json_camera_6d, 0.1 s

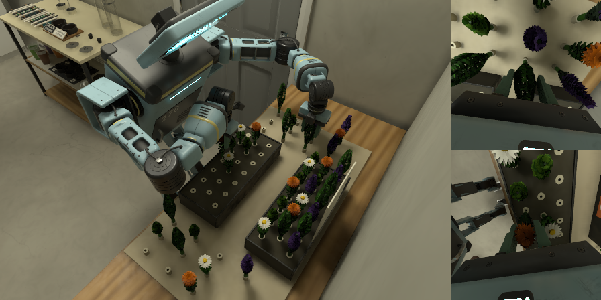R -13 -27 1132, 0 67 75, 80 45 -40, 33. L 345 -76 1239, 1 66 75, 79 45 -41, 46. Base. Camera 1014, -1 -67 -75
{"right": {"position": [-0.013, -0.027, 1.132], "rotation": [0.604, -0.594, 0.531, 0.797, 0.453, -0.400], "gripper": 0.033}, "left": {"position": [0.345, -0.076, 1.239], "rotation": [0.607, -0.600, 0.520, 0.794, 0.448, -0.410], "gripper": 0.046}, "base": [0.000, 0.000, 0.000]}

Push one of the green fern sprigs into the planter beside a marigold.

{"right": {"position": [-0.012, -0.020, 1.139], "rotation": [0.604, -0.594, 0.531, 0.797, 0.452, -0.401], "gripper": 0.030}, "left": {"position": [0.344, -0.075, 1.238], "rotation": [0.608, -0.600, 0.520, 0.794, 0.447, -0.412], "gripper": 0.030}, "base": [0.000, 0.000, 0.000]}
